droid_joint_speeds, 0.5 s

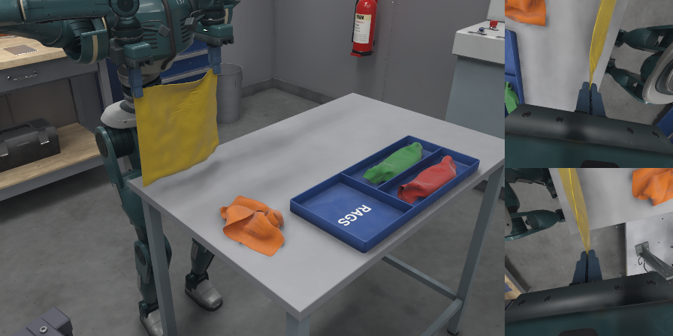R joints 127 59 -108 132 -66 89 -21, 314 -210 286, 0 1 -100, 100 0 0, 2. L joints 131 21 -108 120 -57 71 -2, 308 32 287, 1 -1 -100, -100 0 -1, 2. Torso joints 466. Base. Camera 1282 -706 665, -65 58 -49, 67 74 -2

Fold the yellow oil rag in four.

[-0.13, -0.06, -0.06, -0.10, -0.14, -0.08, -0.06, 1.00, -0.08, -0.04, -0.12, -0.08, -0.10, -0.07, -0.07, 1.00, 0.000, 0.000, 0.000, 0.000]
